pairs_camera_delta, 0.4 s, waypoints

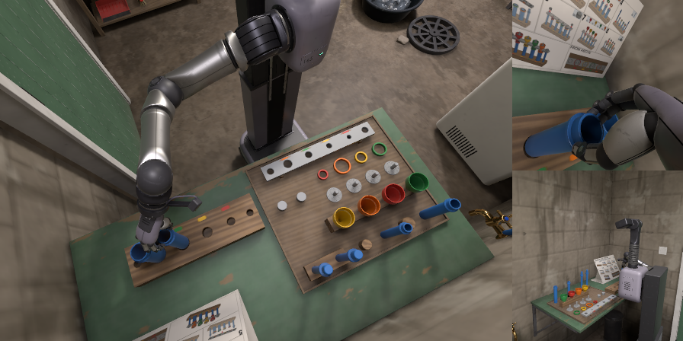R -230 164 661, 4 36 93, -48 83 -30, 31, tips 13 17 104, 20 60 105, 5 60 105, -8 36 47. Base. Camera 869, -3 -36 -93

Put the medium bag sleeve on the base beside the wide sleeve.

position x=+0 y=+3 z=+5 grip=-14 thumb thumb_x=+1 thumb_y=+21 thumb_z=-6 index index_x=-1 index_y=-11 index_z=-3 middle middle_x=+0 middle_y=-10 middle_z=-3 ring ring_x=+0 ring_y=-1 ring_z=+1 | base forward=+0 left=+0 turn_left=+0.0
